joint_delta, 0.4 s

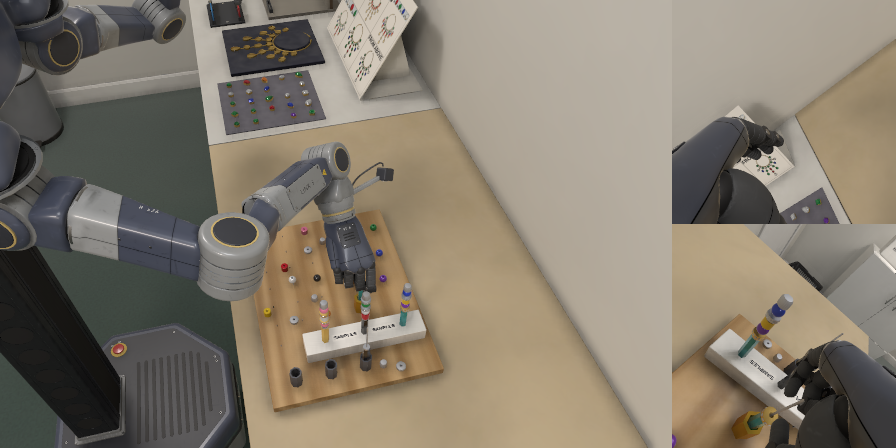R joints 19 78 -101 66 54 -101 134, 568 -211 114, 4 -3 -100, 10 -99 3, 12, tips 17 28 106, 17 66 108, 7 43 73, -10 41 62, -22 40 57. L joints 47 76 -28 93 51 -115 13, 505 339 417, 0 0 -100, -100 0 0, 96, tips 15 12 123, 21 -106 124, 4 -106 125, -13 -107 122, -28 -104 102. Torso joints 627. Base. Camera 390 -814 974, 15 65 -74, 97 -23 -1

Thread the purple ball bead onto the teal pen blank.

R496552502525494547381500t500500500i500499500m500500501r500500503l501500502 L499501500498500500500500 B500500500
